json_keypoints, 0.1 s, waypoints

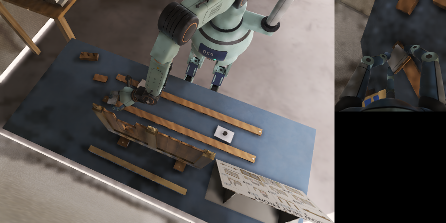R 483 -386 67, 15 -84 -53, -8 52 -85, 44, tips 0 -8 147, 37 21 148, -34 21 147. Base. Camera 822 27 1026, -36 -12 -92, -38 92 3
{"arm": {"points": [465.5, -285.8, 130.0, 485.8, -403.0, 93.8, 480.4, -369.4, 39.2], "thumb": [0.0, -7.8, 146.6], "index": [37.2, 21.0, 147.5], "middle": [-34.2, 20.6, 146.8]}, "base": [0.0, 0.0, 0.000]}

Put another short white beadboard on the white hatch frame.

{"arm": {"points": [467.2, -286.2, 172.3, 484.0, -399.4, 128.6, 483.6, -372.5, 87.0], "thumb": [0.0, -7.6, 147.3], "index": [27.9, 19.4, 146.1], "middle": [-25.3, 19.3, 145.3]}, "base": [0.2, 0.0, 0.000]}
